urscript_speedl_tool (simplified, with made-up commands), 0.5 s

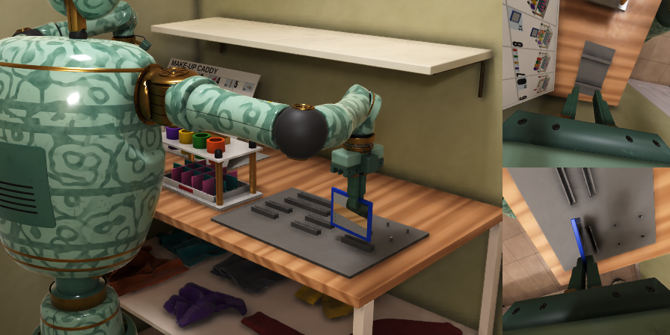R 218 564 1394, 0 100 -1, 80 0 60, 5. L -377 458 2059, 0 100 -1, -73 -1 -68, 27. Base. Camera 685, 0 33 94, 100 1 0

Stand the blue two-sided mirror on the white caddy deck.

right: speedl(in_tool([0.218, 0.007, -0.086, 0.00, 0.03, -0.06]), a=5)
right: rq_move(255)
left: speedl(in_tool([0.000, 0.000, 0.000, 0.00, 0.00, 0.00]), a=5)
left: rq_move(193)
set_base([0.000, 0.000, 0.000])
